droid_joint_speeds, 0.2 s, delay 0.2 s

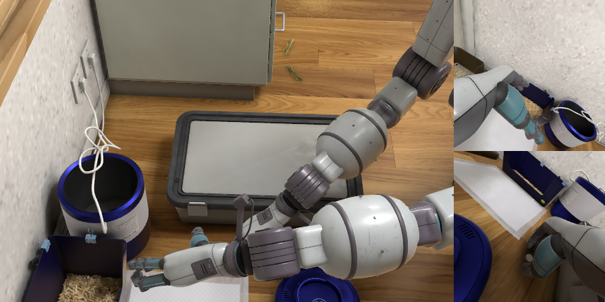R joints 42 11 -4 87 -15 -50 44, 701 -316 22, 1 0 -100, 87 -49 1, 42, tips 21 26 153, 30 89 155, 6 89 154. L joints 89 -10 -25 52 44 -44 25, 992 -276 359, -11 -78 -62, -99 11 5, 119, tips 21 14 152, 30 -130 154, 6 -130 154. Torso joints 25. Camera 1369 351 1396, -45 -53 -72, -76 65 -1

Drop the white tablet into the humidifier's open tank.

[0.00, 0.00, 0.00, 0.00, 0.00, 0.00, 0.00, 0.65, 0.000, 0.000, 0.000, 0.000, -0.007, 0.001, 0.000, 0.000, 0.000, 0.00, 0.00, 0.00, 0.00, 0.00, 0.00, 0.00, 0.00, 0.000, 0.000, 0.000, 0.000, 0.000, 0.000, 0.000, 0.000, 0.000, 0.000]
